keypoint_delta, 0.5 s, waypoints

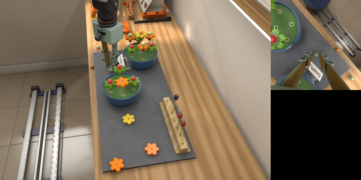R -120 790 968, 0 100 0, -77 0 64, 35. Camera 1648, 1 71 70, 100 -1 0

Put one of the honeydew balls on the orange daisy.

R500521500487500509512500489
